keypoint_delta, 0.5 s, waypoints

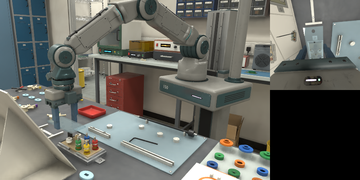R -228 307 683, -1 100 0, 62 1 79, 57. Camera 385, 0 27 96, 100 -2 0

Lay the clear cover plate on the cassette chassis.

R559498454506501508494501492
